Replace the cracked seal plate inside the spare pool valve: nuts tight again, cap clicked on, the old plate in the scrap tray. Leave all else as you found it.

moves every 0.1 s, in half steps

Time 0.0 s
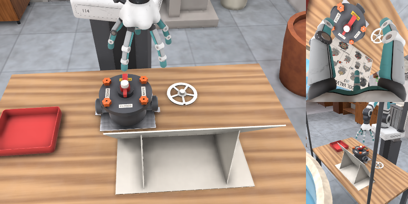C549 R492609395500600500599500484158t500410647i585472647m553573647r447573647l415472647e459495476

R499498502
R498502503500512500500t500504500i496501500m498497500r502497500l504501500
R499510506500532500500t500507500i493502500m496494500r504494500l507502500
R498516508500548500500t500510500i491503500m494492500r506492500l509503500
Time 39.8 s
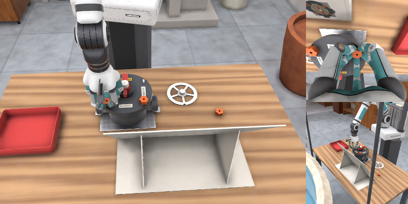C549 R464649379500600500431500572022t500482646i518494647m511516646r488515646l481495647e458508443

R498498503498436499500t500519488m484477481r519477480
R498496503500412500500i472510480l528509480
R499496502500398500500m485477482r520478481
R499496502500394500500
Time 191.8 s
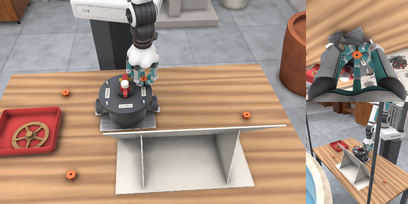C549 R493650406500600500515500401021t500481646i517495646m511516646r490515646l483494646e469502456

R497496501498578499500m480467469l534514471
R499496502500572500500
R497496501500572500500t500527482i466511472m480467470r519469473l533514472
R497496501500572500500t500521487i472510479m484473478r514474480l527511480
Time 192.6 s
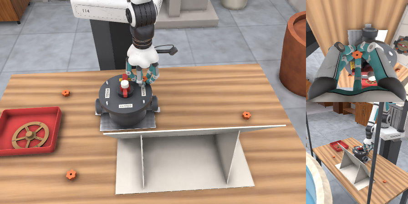C549 R493650406500600500420500440022t500481646i516491646m514513646r492517646l482497646e469502456

R499496502498566499500t500527482i468518471m475472470r514465472l536506472
R497496501498548499500i467519471l537506471
R497496501500532500500t500527481i468519471m475472470r513464471l537505471
R499494502500526500500i468520471
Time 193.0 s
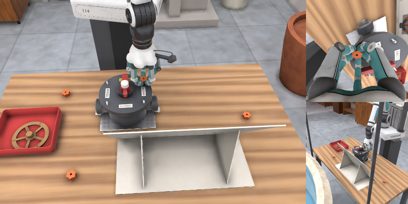C549 R493650406500600500404500473021t500482646i516491646m513512646r492517646l482497646e469502456

R498494503500524500500
R498496503500524500500i468521471m474473470r512463471l537503471
R499498502500492500500
hold
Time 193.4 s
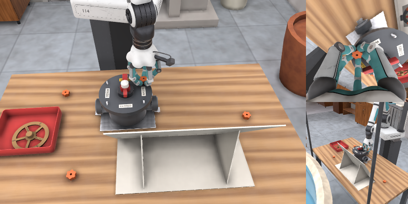C549 R493650405500600500402500481021t500482646i516492646m513513646r492516646l482496646e469502456

Rt501527482i469521471r512463471l538503471
hold
hold
R498498503500518500500
R498498503500534500500i469522470m475472470r512463470l538503470
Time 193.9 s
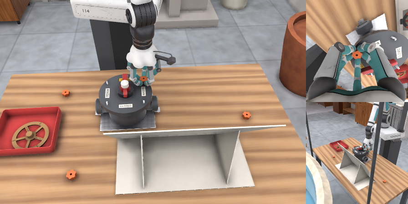C549 R493650405500600500402500482021t500482646i516493646m512513646r491516646l482495646e469502456

R498498503498540499500
R498498503498536499500t501527481r511462470
R498498503500524500500
hold
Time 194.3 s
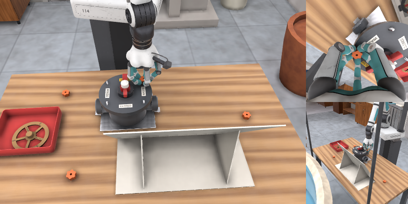C549 R493650405500600500400500504021t500482646i516493646m512513646r491516646l482495646e469502456

Rt501527481i469523470m474473470r510461470l538502470
hold
Rt501521487i473518477m480478479r510468477l530505479
Rt500507497i491506495m492492495r504489495l512501495
Rt500499500i500500501m500500501r500500501l500500501
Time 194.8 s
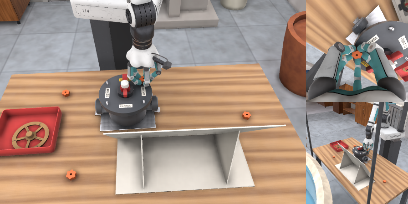C549 R493650405500600500400500505022t500481646i516492646m513513646r491517646l482496646e469502456

Ri501500500m500501500r499500500l500499500
R499498502t500500499r499500499l500499499
Rt500500499i500501499m499501499r499500499l500499499
Rt500498499i502501499m500502499r497501499l498498499
Rt500495500i506501500m502505499r495503500l495497500
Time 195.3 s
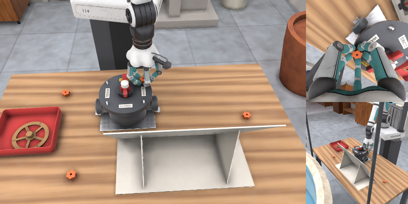C549 R493650406500600500400500506027t500478646i519491646m514516647r490519646l480495646e469502456

Ri507501500m502506499r493503500l495496500
Rm501504500r496502500l496498500
Ri502500501m500502501r498501501
Rr500500501
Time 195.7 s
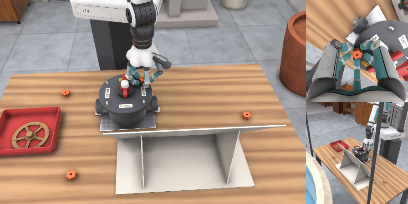C549 R493650406500600500400500506037t500474646i525492647m516521647r485522647l475492646e469502456

hold
Rl500500501
hold
R499494502500498500500
R497476501500488500500l501500500
R494454499500474500500t500498501i502500500m501502500r499501500l499499500
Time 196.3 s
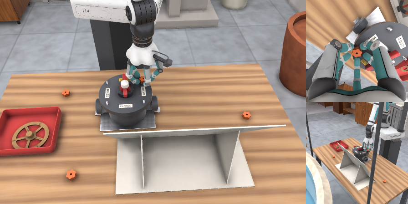C549 R493647405500600500400500500036t500474646i525492647m515521647r485521647l475492647e468501458

R485440486500462500500
R473436467500454500500
R457446439500444500500
R440462417500434500500
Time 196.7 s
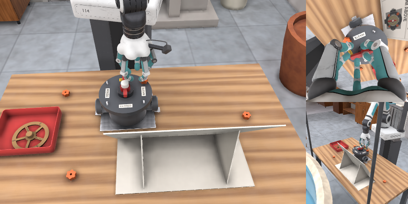C549 R486635396500600500407500464040t500472647i526492647m516523647r484522647l474491647e463499463

R429482401500428500500
R425496396500426500500
R425510396499426502500
R425518396499426502500
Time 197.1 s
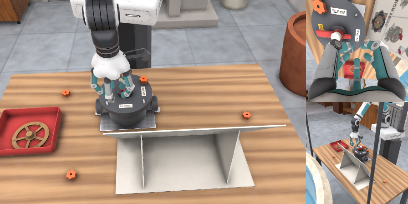C549 R471635374500600500439501421040t500472647i527492647m516523647r484522647l474491647e460503451

R425526396497424501500
R426532399497424501500
R429538401497426501500
R431544402497426501500
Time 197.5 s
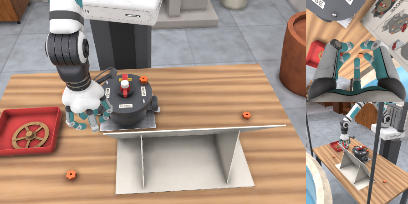C549 R455642351501600500489501401040t500472647i527492647m516523647r484522647l474491647e455514433

R431550405497424501500
R434558409497426501500
R440568417497428501500
R451574431497434501500
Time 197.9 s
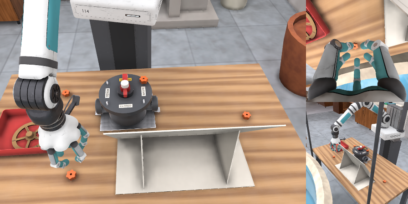C549 R442656332501600501541500409040t500472647i527492647m516523647r484522647l474491647e449532417

R469564458496452502500
R487548483496472502500
R498524496497486501500
hold
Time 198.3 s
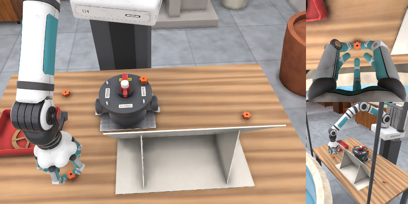C549 R439665328500600500558500418040t500472647i527492647m516523647r484522647l474491647e446542411

R499500502
hold
hold
hold
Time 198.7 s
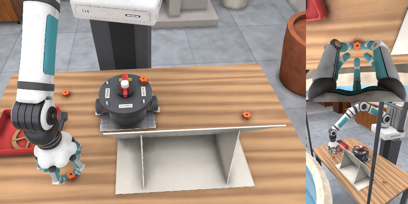C549 R439665328500600500558499419040t500472647i527492647m516523647r484522647l474491647e446542411

R501514503t500501500i499500500m499499500l501501500
R501532503
R501540503
R499538502
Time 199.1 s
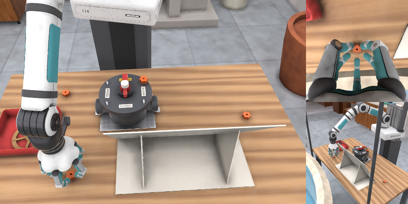C549 R440671328500600500558500419038t500473647i526492647m516522647r484522647l474492647e446545409

R498532503
R498524503t500503500i497501500m499498500r501498500l503501500
R499514502t500506500i494502500m497496500r504495500l506502500
R499508502m495493500r505492500
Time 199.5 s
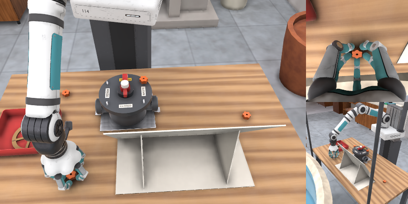C549 R440677328500600500558500418032t500477647i522493647m514520647r486520647l478493647e446549408

Rt500506500i494502500m497496500r504495500l506502500
Rt500506499i494502499m497495499r504495499l506502499
Rt500504498i494502497m497496497r504495497l506502497
Rt500511493i484505490m490486490r511485489l516505490
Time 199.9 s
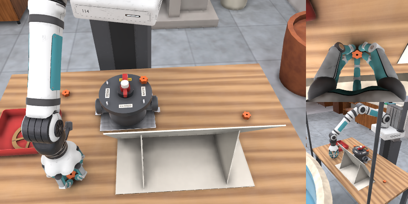C549 R440677328500600499558499418025t500480647i519494647m512516647r488517647l481495647e446549407

Rt500518489i474508483m484478483r516476482l525507483
Rt500521487i472509480m483477481r518474479l528508480
R499494502500498500500t500520488i473510481r517475480l527508481
R501478505500490500500m484478483
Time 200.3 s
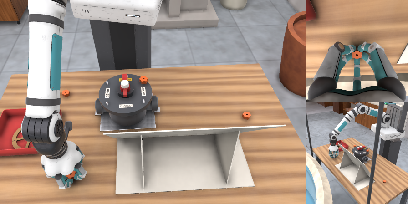C549 R440676328500600500559500419022t500481646i517493646m511515645r489516646l482495646e446549407

R504460512500476500500
R513438533500446500500
R524426557500414500500
R535420577500396500500
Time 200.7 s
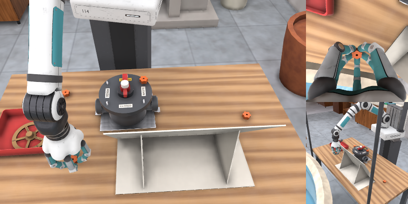C549 R443663337500600499589500455022t500481646i517493646m511515645r489516646l482495646e448537414

R540422588502388501500
R542426593502386501500
R544432597502384501500i474511482
R546438598500384500500
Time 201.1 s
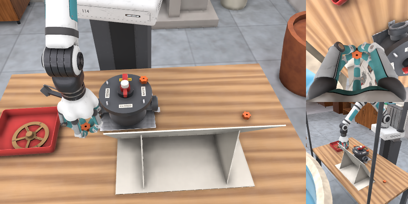C549 R453648356499600499593501536022t500481646i517494646m511515645r489516646l482495646e453518429

R547444601503386499500
R546454598503392499500
R541468590503402499500
R530490567500426500500
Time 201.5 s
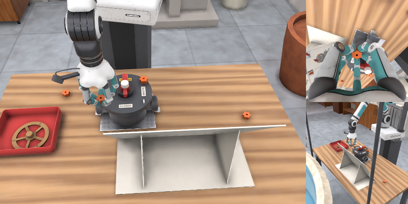C549 R462640376500600499543501590022t500481646i517494646m510515645r489516646l482495646e457506446

R517510541500450500500
R507524519503474499500i475512482r516475480
R500528507
R499518502
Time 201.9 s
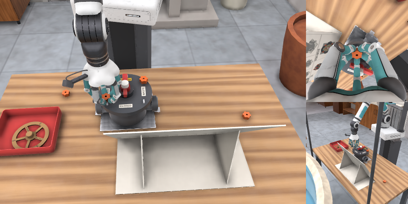C549 R464645379500600500527500596022t500481646i518494646m510515645r488515646l482495646e458505446

hold
hold
hold
hold
R496502502
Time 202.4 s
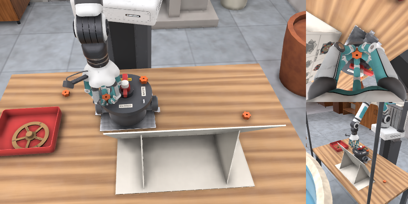C549 R464645379500600500528500596022t500481646i518494646m510515645r488515646l482495646e458506446

R496506502
R496510502
R499510502
R499508502
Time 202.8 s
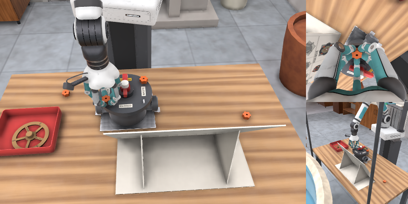C549 R464647379500600500528500596022t500481646i518494646m510515645r488515646l482495646e458507444

R499508502
R499508502
R498508503
hold
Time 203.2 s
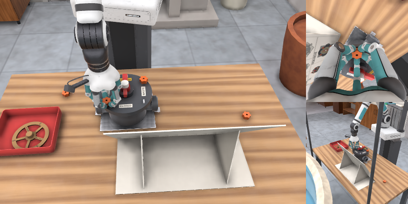C549 R464650379500600500528500596022t500481646i518494646m510515646r488515646l482495646e458508443

hold
R499500502500524500500
R499500502500552500500
R499500502500578500500
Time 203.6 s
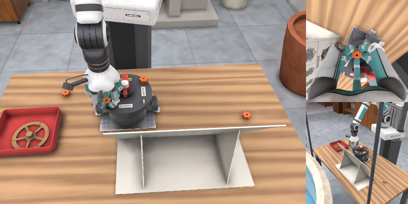C549 R464650379500600500544500590022t500481646i518494646m511515646r488515646l482495646e458508443

R498500503500596500500
R498500503500606500500
R499500502500608500500
R499500502500606500500
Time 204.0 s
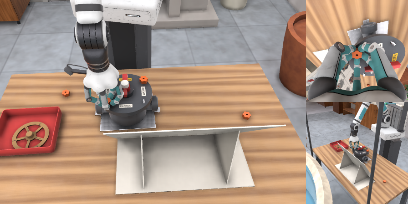C549 R464650379500600500593500536022t500481646i518494646m510515646r488515646l482495646e458508443

R499500502500606500500
R499500502500606500500
R499500502500608500500
R499500502500608500500
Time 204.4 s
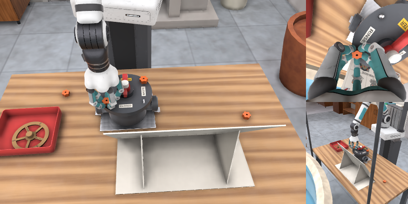C549 R464650379500600500592500460022t500481646i518494646m511515646r488515646l482495646e458508443

R499500502500606500500
R499500502500606500500
R499500502500606500500
R499500502500606500500
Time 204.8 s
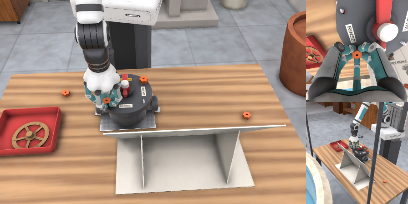C549 R464650379500600500537500407022t500481646i518494646m510515646r488515646l482495646e458508443

R499500502498606499500i475513482m485478484r517475480l527507482
R499500502498608499500
R499500502500608500500
R499500502501606498500
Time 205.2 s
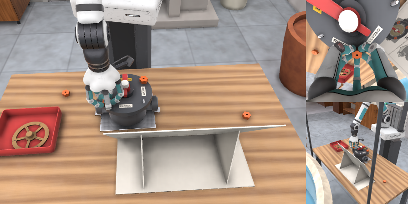C549 R464650379500600500470499405022t500481646i518494646m511515646r488515646l483495646e458508443

R499500502498606499500
R499500502498606499500
R499500502500606500500
R497500501500608500500
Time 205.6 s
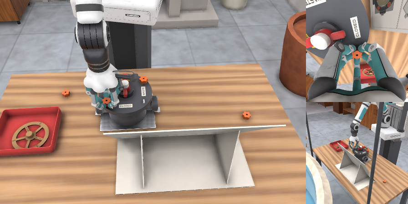C549 R464650379500600500408500462022t500481646i518494646m510515646r488515646l483495646e458508443

R499500502498608499500
R499500502498606499500
R497500501500606500500
R497500501500606500500t500518489i477510484m486480485r516477482l524507484
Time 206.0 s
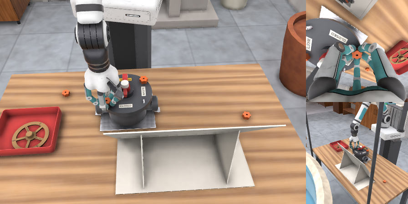C549 R464650379500600500408500538022t500481646i518494646m510515646r488515646l482495646e458508442

R499500502498594499500t500509496i489506494m494490494r508489493l512503494
R499500502498574499500t500499500i500500501m500500501r500499500l501500500
R499498502500546500500i501500500m500501500r499500500l499500500
R499498502500520500500r499500500
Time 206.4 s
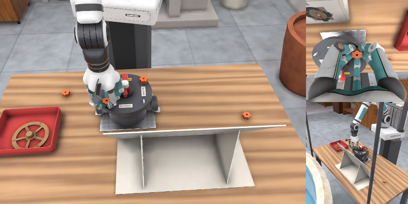C549 R464650379500600500441500581025t500479647i519493647m512516647r488517647l481494647e458508443

R499496502500486500500t500500499i500501499m500500499r500500499l500500499
R498494503500458500500t500498499i501500499m501501499r499501499l499499499
R498494503498430499500t500495499i505499499m503504499r497504499l495497499
R499494502498408499500t500494500i506498500m504505500l494497500
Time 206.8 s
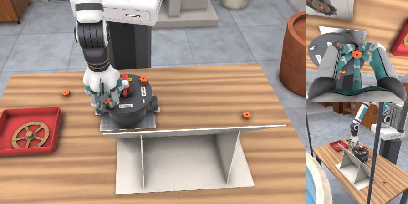C549 R464649379500600500422500562029t500477646i521493646m513518646r486518646l479493646e458507443

R497496501500396500500t500496501i504498501l495498501
R497498501500394500500i502499501m502502501
R499498502500394500500
R499498502500394500500
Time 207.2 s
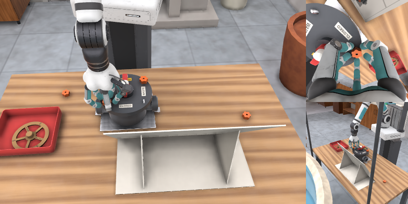C549 R464649379500600500400500490038t500473646i525492647m516522647r484521646l474491647e458507443

R499498502500394500500
R498498503500394500500
R498498503500394500500
R499498502500394500500
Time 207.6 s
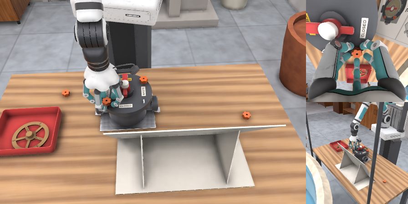C549 R464649379500600500436500423038t500473647i525492647m516522647r484522646l474491647e458507443

R499498502500394500500
R499498502500394500500
R499498502500394500500
R499498502500394500500
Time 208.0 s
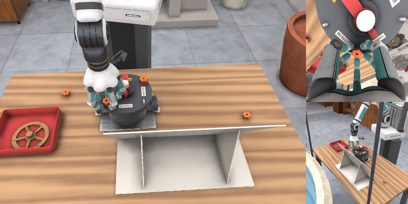C549 R464649379500600500509500400038t500473647i525492647m516522647r484522646l474491647e458507443

R498498503500394500500
R498498503500394500500
R499498502500394500500
R499498502500394500500
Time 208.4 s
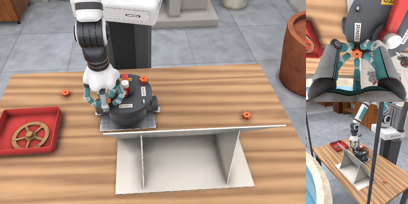C549 R464649379500600500577500436038t500473647i525492647m516522647r484522646l474491647e458507443

R499498502500394500500
R498498503500394500500
R499498502500394500500
R499498502500394500500
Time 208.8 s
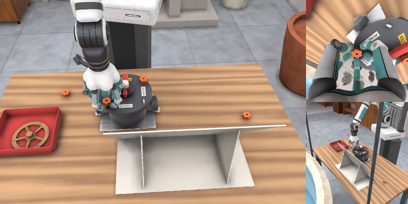C549 R464649379500600500600500508038t500473647i525492647m516522647r484522646l474491647e458507443

R499498502498394499500
R498500503498394499500
R498502503500394500500
R499502502499402502500t500503500i497501500m498497500r501498500l503501500
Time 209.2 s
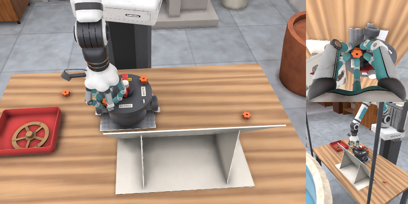C549 R464649379500600500565500576038t500473647i525492647m516522647r484522646l474491647e458507443

R499502502500420500500t500506500i493502500m496495500r503496500l506502500
R498502503500444500500t500509500i490503500m494492500r505493501l509503500
R498500503500472500500t500505500i495502500m497496500r506492501l505502500
Rt500505500i499500499m497495500r503496500l505502500
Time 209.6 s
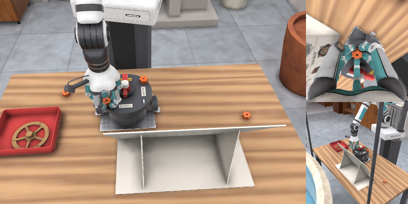C549 R464650379500600500527500596025t500480647i520494648m512517647r488517648l480493647e458508443

Rt500504498i493502496m497495497r503496497l505502497
R499500502t500512494i482506490m490487491r509488491l516505491
R499500502498512499500t500516490i475508486m486482486r513482486l522507486
R499498502498536499500m487482487r513483487l521507487
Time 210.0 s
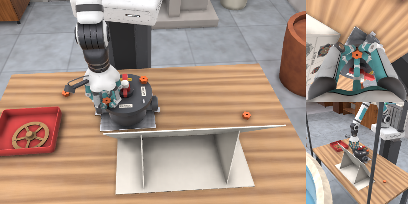C549 R464650379500600500530500595022t500481646i519494647m511515646r488515646l482494646e458508443

R499498502498562499500t500516491i476507486m487482487r514483487l522506487
R499498502500586500500t500518490i474508483m485479484r515481485l525506484
R499498502500600500500t500515491i476507485m487482486r514483486l522505486
R499498502500606500500t500517490i474508483m485480484r515480485l525506484
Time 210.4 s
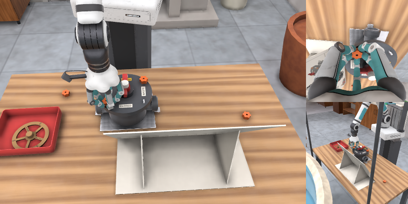C549 R464650379500600500577500563021t500481646i519494647m511515646r489515646l482495646e458508443

R499498502498606499500t500520487i470510479m483477480r517477481l528507480
R499498502499606497500m483477481
R499496502501608498500
R499496502500608500500t500520488i470509480r518478481l528506481
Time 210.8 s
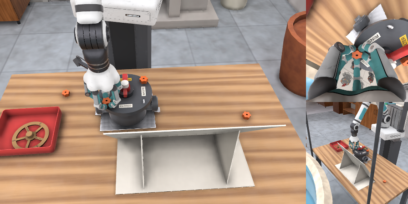C549 R464650379500600500600500490021t500482646i518494647m511514646r488515646l482495646e458508443

R499498502500606500500
R499496502498606499500
R499496502498606499500
R499498502500606500500
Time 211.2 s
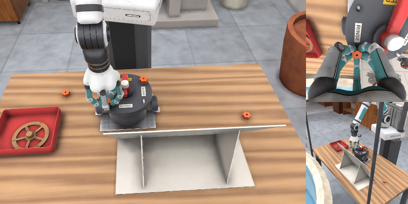C549 R464650379500600499564500423021t500482646i518494647m511514646r489515646l482495646e458508443

R499498502500606500500
R499496502500606500500l529505481
R499496502498606499500
R499498502498606499500
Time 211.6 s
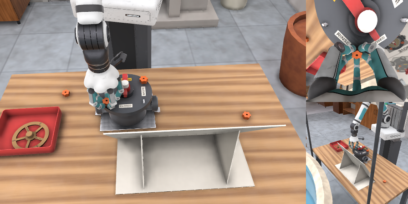C549 R464650379500600500491500400021t500481646i518494647m511514646r489515646l482494646e458508443

R501498503498606499500
R501498503500608500500
R499498502501608498500
R499498502501606498500
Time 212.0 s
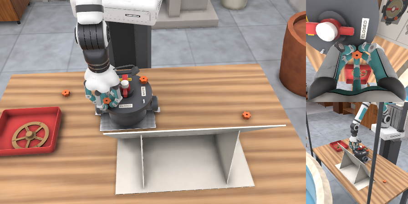C549 R464650379500600500423500436021t500482646i518494647m511515646r488515646l482494646e458508442

R501498503500606500500
R501498503500606500500
R501498503500606500500m483477481l529504481
R501498503500606500500
